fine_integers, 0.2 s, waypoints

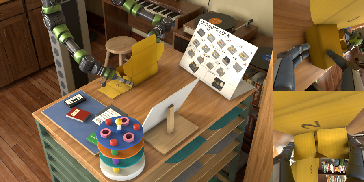R 534 -79 33, 13 81 -58, -99 16 0, 126, tips 0 -74 144, 12 74 146, -12 76 143. L 518 140 77, 34 -67 -66, -29 -74 61, 47, tips 0 31 145, 12 -32 147, -12 -33 147. Base. Camera 1784 -1126 1160, -59 54 -60, 69 72 -4
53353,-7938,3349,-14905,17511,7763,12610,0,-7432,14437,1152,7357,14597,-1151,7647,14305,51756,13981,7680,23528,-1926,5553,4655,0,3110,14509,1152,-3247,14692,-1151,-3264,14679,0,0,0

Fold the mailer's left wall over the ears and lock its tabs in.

53386,-7715,3373,-14928,17423,7767,11720,0,-5595,14962,1151,5532,15109,-1152,7078,14546,50823,11273,5680,26329,-1120,5988,4926,0,3388,14587,1152,-3256,14685,-1152,-3274,14672,-13,-14,-7
